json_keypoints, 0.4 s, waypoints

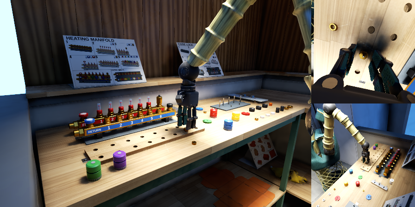R 463 -495 932, 0 0 -100, 62 -79 0, 42. Base. Camera 555 281 1218, 6 -97 -25, -100 -6 0
{"arm": {"points": [462.7, -495.4, 1051.9, 443.3, -470.5, 932.0, 481.8, -519.2, 931.7]}, "base": [0.0, 0.0, 0.000]}

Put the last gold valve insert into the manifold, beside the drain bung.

{"arm": {"points": [463.8, -495.6, 1039.7, 446.2, -472.9, 919.9, 481.0, -517.0, 919.6]}, "base": [0.1, 0.0, 0.000]}
